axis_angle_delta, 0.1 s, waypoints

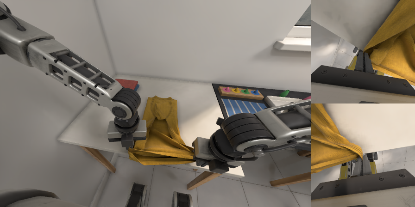R 255 -119 48, 0 10 -100, -1 -100 -10, 3. L 267 138 54, -9 11 -99, 29 -95 -13, 3. Base. Camera 121 14 438, 70 12 -70, 17 -99 0

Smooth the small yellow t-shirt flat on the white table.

right position: 0.0 -1.0 -0.2; rotation: 0.94 0.16 -0.32 1.6; gripper: 0.2
left position: -0.5 0.5 -0.4; rotation: 0.86 0.21 0.46 0.7; gripper: 0.0
base: -0.1 0.0 0.0
